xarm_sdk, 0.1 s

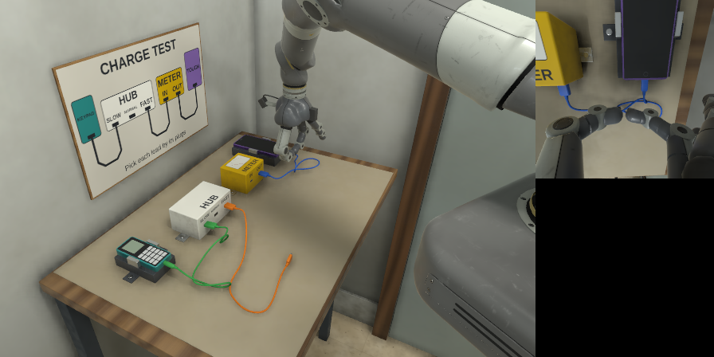R 742 -64 48, 2 -2 -100, 46 -89 3, 3, tips 0 -15 157, 30 123 158, 0 11 159, -30 123 158. Base. Camera -57 481 591, 73 -42 -54, -51 -86 0
arm.set_servo_cartesian([742.4, -63.7, 48.0, 178.5, -0.5, 27.2])
arm.set_gripper_position(19)
arm.move_thumb(0.0, -15.2, 157.4)
arm.move_index(30.3, 122.7, 158.0)
arm.move_middle(0.0, 11.5, 159.3)
arm.move_ring(-30.3, 123.4, 157.9)
base.move(0.0, 0.0, 0.0)

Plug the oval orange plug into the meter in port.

arm.set_servo_cartesian([694.7, -33.6, 55.0, 177.5, 0.0, 17.1])
arm.set_gripper_position(28)
arm.move_thumb(0.0, -14.7, 157.4)
arm.move_index(30.3, 124.0, 157.3)
arm.move_middle(0.0, 13.3, 159.4)
arm.move_ring(-30.3, 124.7, 156.6)
base.move(0.2, 0.0, 0.0)
